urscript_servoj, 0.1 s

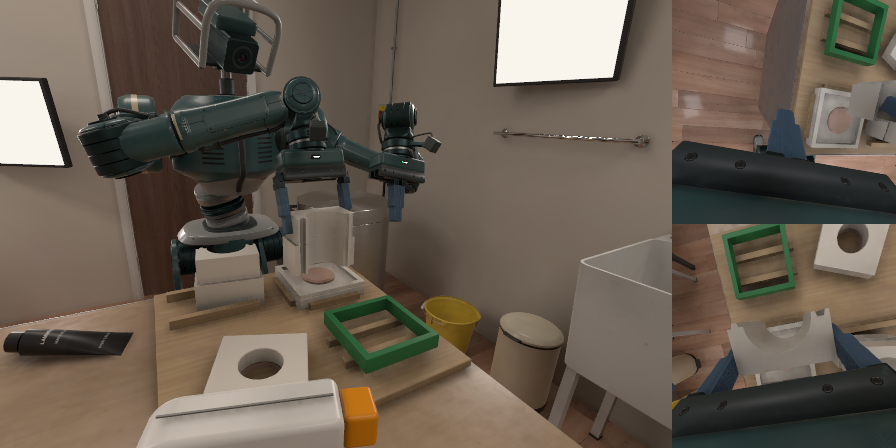R joints 89 6 -74 84 -113 100 72, 512 40 1059, 34 1 -94, 3 -100 0, 100. L joints 55 50 -34 114 -108 101 46, 475 232 1040, 33 -21 -92, -7 -98 20, 0. Torso joints 400. Base. Camera 1005 -193 1230, -84 45 -30, 47 88 3
servoj([1.5490, 0.0961, -1.2907, 1.4671, -1.9690, 1.7520, 1.2549]) # right
rq_move(24) # right
servoj([0.9566, 0.8665, -0.5863, 1.9981, -1.8826, 1.7674, 0.7949]) # left
rq_move(255) # left
set_torso([0.400])
set_base([0.000, 0.000, 0.0000])

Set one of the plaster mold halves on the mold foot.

servoj([1.5646, -0.0473, -1.3083, 1.3750, -1.9810, 1.7553, 1.3173]) # right
rq_move(59) # right
servoj([0.9554, 0.8674, -0.5850, 1.9995, -1.8817, 1.7663, 0.7954]) # left
